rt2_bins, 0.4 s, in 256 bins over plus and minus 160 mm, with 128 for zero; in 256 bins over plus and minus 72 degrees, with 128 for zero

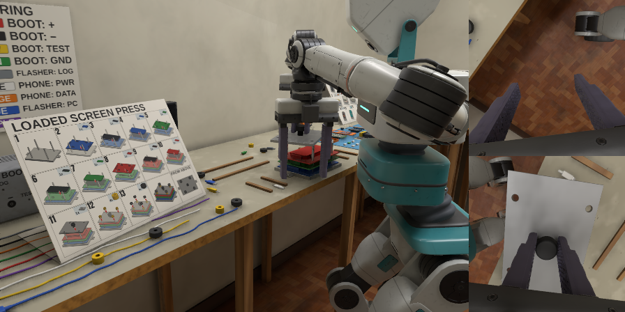R 318 -66 162, 0 0 -100, 94 -35 0, 29. L 329 242 128, 0 0 -100, -99 -17 0, 80. Base. Camera 393 1007 390, 12 -95 -28, -99 -12 -1

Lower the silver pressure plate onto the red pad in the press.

0 128 127 128 128 128 128 222 128 128 128 128 128 128 96 128 128 106
